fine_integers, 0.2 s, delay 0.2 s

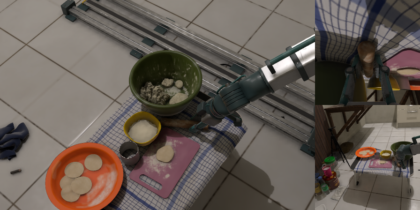R 484 448 301, 47 18 -86, -46 88 -8, 27. Camera 106 1044 1448, 38 -42 -82, -79 -61 -6
48378,44815,30119,-6521,25318,723,2669

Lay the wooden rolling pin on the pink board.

47635,44942,31120,-6523,25323,686,50
